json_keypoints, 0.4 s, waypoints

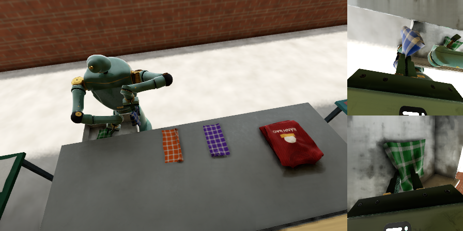R 386 -105 700, 0 -61 -79, 1 -79 61, 28. L 397 173 960, -1 0 -100, -2 -100 0, 4. Base. Camera 1292 386 1955, -62 6 -78, 16 99 -4
{"right": {"points": [385.4, -31.4, 795.4, 385.4, -85.5, 685.6, 386.0, -123.8, 715.1]}, "left": {"points": [397.3, 172.4, 1080.0, 396.3, 161.2, 959.9, 396.7, 184.8, 960.0]}, "base": [0.0, 0.0, 0.000]}

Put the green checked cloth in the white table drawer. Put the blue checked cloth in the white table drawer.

{"right": {"points": [384.9, -17.3, 826.1, 385.7, -51.6, 708.6, 386.2, -94.5, 731.1]}, "left": {"points": [397.2, 172.4, 1080.1, 396.2, 160.4, 960.0, 396.6, 185.5, 960.2]}, "base": [0.1, 0.1, 0.000]}
